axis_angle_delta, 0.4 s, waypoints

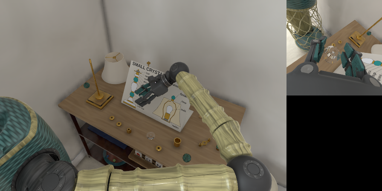R 590 -147 239, -44 62 -65, 82 57 0, 53. Base. Camera 30 -544 943, 58 40 -71, 54 -84 -3

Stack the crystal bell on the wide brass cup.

position: 2.4 13.6 5.5; rotation: 0.07 -0.03 -1.00 4.9; gripper: 4.1
base: 0.0 0.0 0.0
